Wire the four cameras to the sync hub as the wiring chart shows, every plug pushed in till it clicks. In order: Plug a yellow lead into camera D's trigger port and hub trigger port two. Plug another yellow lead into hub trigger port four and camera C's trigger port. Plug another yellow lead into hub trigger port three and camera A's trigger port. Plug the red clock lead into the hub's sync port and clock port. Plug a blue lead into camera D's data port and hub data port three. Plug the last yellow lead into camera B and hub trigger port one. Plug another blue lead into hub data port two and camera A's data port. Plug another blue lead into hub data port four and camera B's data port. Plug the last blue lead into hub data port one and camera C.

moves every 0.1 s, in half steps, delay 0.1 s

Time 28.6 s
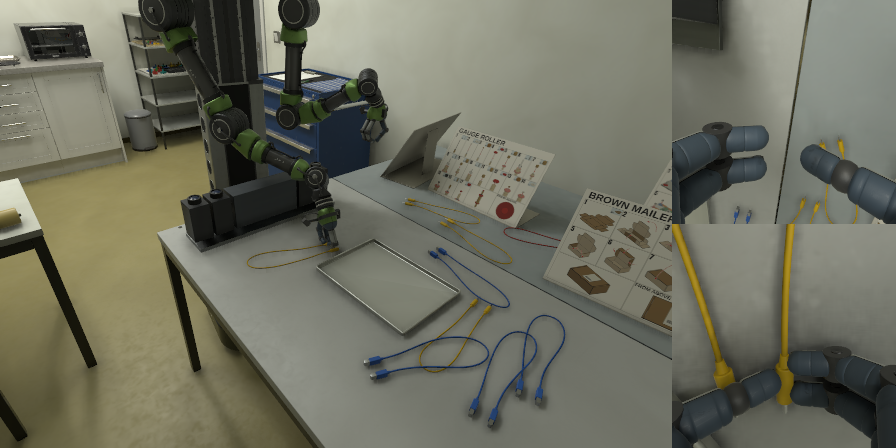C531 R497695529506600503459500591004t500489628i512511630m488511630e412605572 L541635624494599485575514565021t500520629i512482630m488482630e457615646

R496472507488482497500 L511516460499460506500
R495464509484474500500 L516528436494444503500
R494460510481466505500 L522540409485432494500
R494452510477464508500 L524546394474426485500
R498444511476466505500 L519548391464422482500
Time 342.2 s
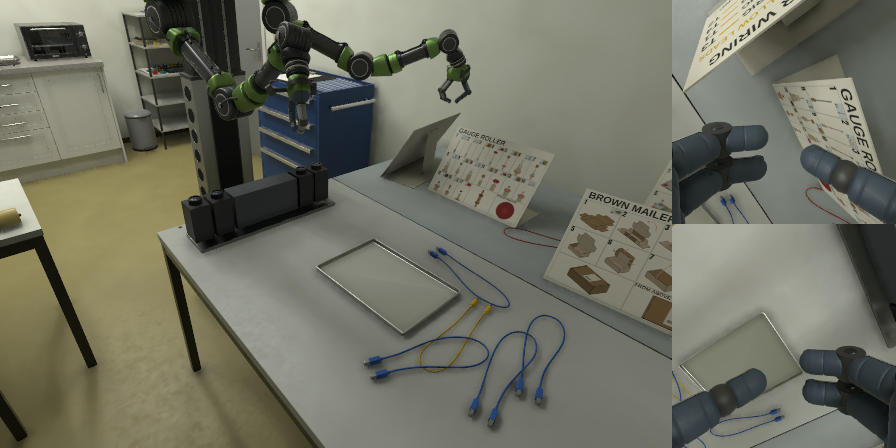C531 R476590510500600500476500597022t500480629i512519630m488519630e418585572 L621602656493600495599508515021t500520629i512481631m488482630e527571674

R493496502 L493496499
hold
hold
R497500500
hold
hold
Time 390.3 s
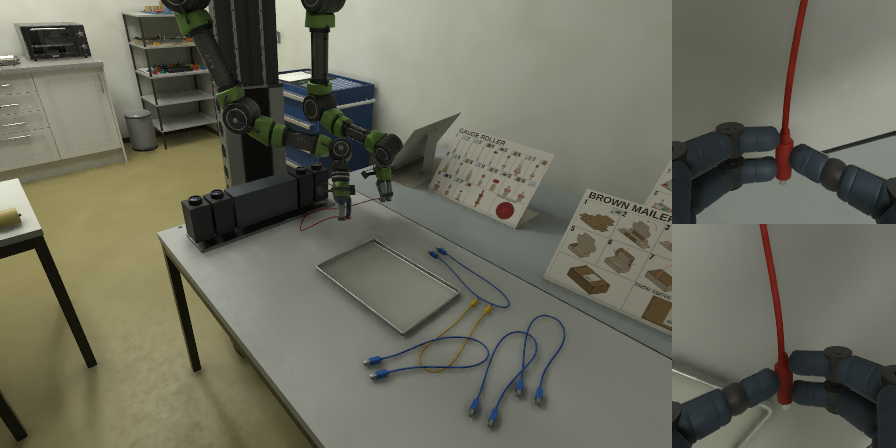C531 R510675544516598509518488598006t500489628i512511630m488511630e421597570 L549676584510599492485510598006t500512629i512489630m488489630e485602630

R402384437510552485500t500505497 L479390466495562488500
R399386433507554486500 L478390464498562487500t500495497
R398390435506552489500 L479388462500564487500i500505497
R397390434503550490500 L478388459500562487500
R397390434500546491500 L478386459500562487500
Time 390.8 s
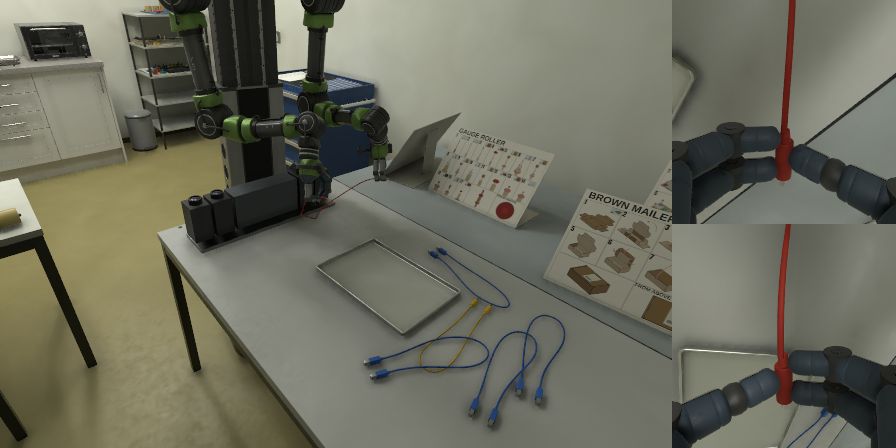C531 R489649530531595507550477583005t500489628i512511631m488511631e400602572 L545652576512598483532512594005t500512628i512489630m488489630e480601637

R396390436497540492500 L476384460503562486500
R397392439492532494500 L475384462504560484500
R399394442488524496500 L475386462504558484500
R407400449486518497500 L476394465504552484500
R417410456485512499500 L478404468503546486500
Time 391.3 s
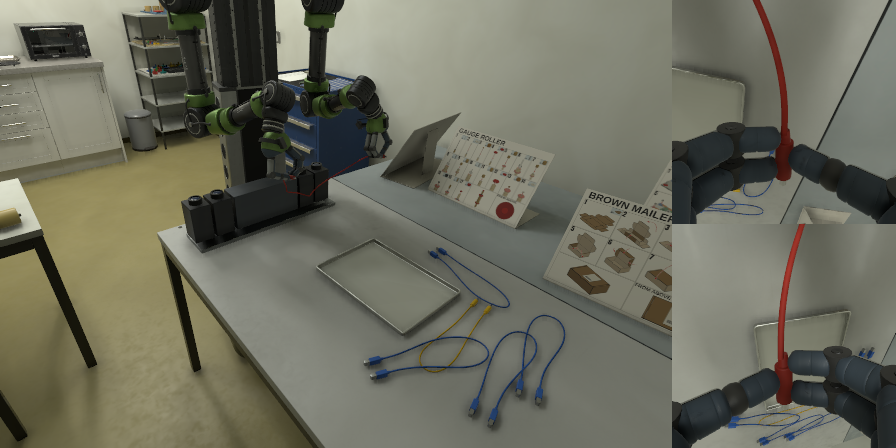C531 R467625516538592494570475567005t500489628i512511631m488511631e391602575 L540626567514597479571505570005t500512628i512489630m488489630e482601639

R429424463485508499500 L481420472502536488500
R443440470487506500500 L484436478503528490500t500496498i500504498
R465462481 L490460488501518494500m500503499
R483482493 L495480497t500497499
R496494500499500502500t500503498i500496498m500497498
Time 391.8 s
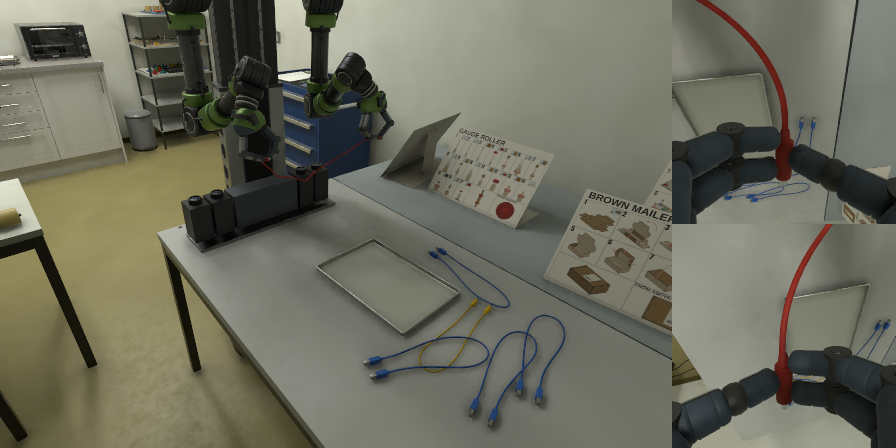C531 R452609508539591483574480565005t500489628i512511631m488511631e389602577 L536610561517596477588496548005t500512628i512489630m488489630e485602634

R499498502499500502500 L499498502i500503499
hold
Rm500497499
B498500500
B492499500
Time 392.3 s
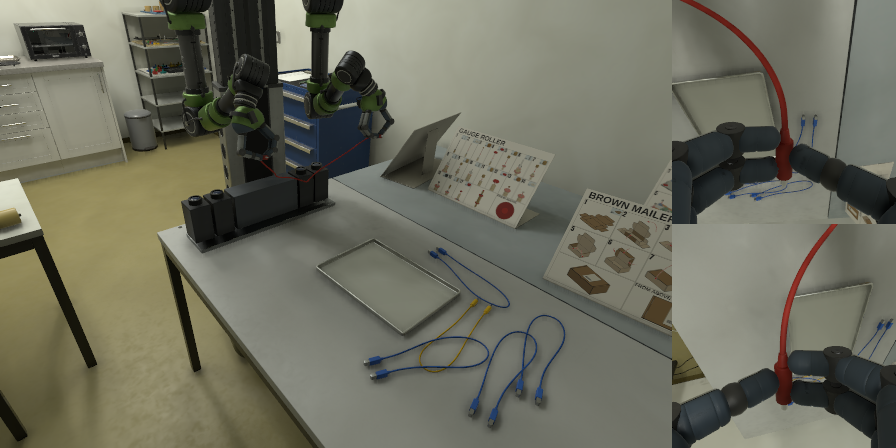C531 R452609508538591483574481565006t500488628i512511631m488511630e389602577 L536609561517596477588496547006t500512629i512489631m488489630e485602634

B482498501
B470497502
B460496502
B451494502
B444493503
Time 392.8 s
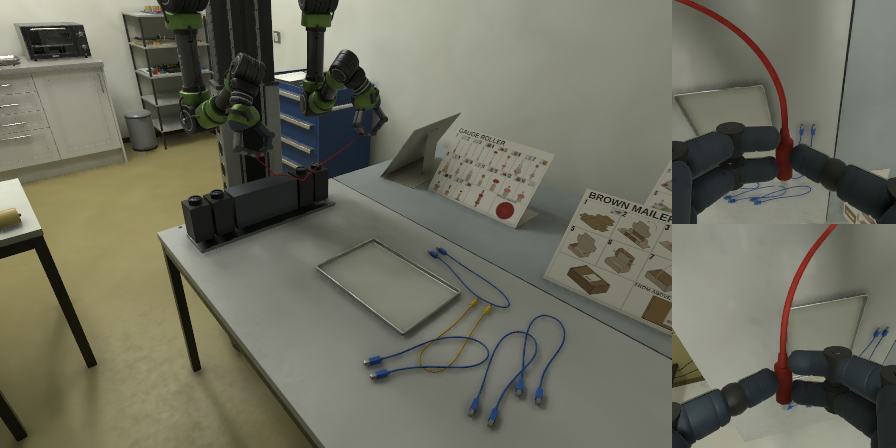C531 R446609517538591483574481565006t500488628i512511631m488511631e383602586 L530609571517596477588496547006t500512629i512489631m488489630e479602645

B438493504
B435493504
B433492503
B433492503
B434493503
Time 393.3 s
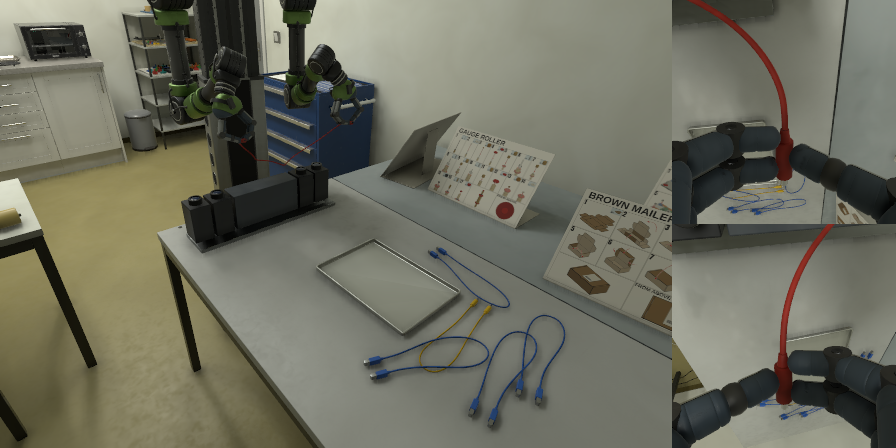C531 R428609545538591483573482566006t500488628i512511631m488511631e364602613 L512609600517596477587496548006t500512629i512489631m488489630e460602672

B438493504
Lt500496497i500504498 B444494503
B452495503
B460496502
B470496502
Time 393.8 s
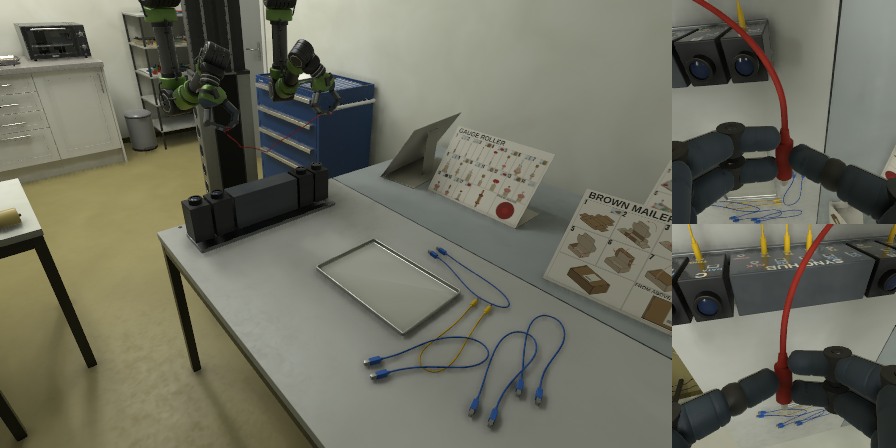C531 R410609572539591483572482567006t500488628i512511631m488511631e347602638 L494609627518596477587496549005t500512628i512489631m488489630e441602699

B480497501
hold
hold
hold
hold
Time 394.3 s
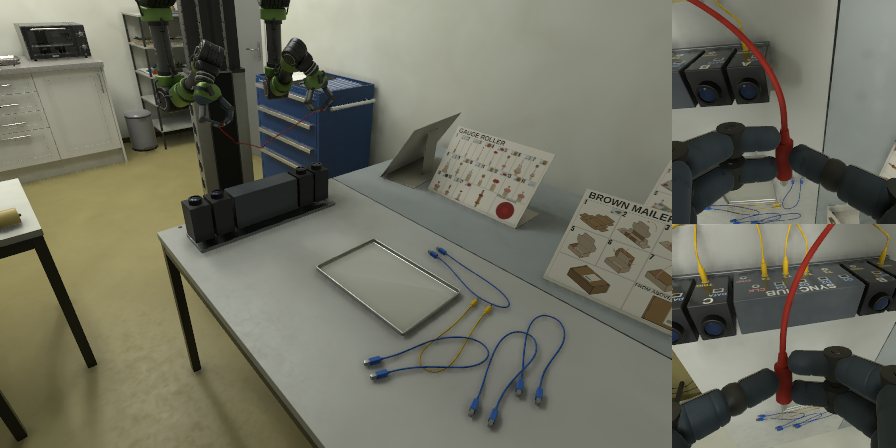C531 R405609579539591484572482567006t500488628i512511631m488511631e341602645 L488609635518596477587496550005t500512628i512489631m488489630e436602706

hold
hold
hold
R477498503501500503500 L481498494500506500500
R457500503501500507500 L464500482501514503500
